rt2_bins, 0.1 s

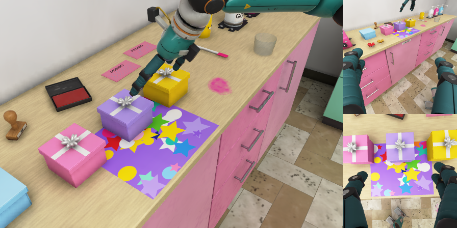R 425 -593 211, 35 -34 -87, -71 -71 0, 121, tips 0 -70 146, 12 69 147, -12 68 147. L 427 102 223, 9 -96 -26, -99 -7 -7, 126, tips 0 75 145, 12 -74 147, -12 -74 147. Camera 482 -20 584, -12 -75 -65, -99 16 0

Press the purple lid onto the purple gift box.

1 128 128 128 128 128 128 10 128 128 128 128 128 128 128 128 128 128 128 128 128 128 128 0 128 128 128 128 128 128 128 128 128
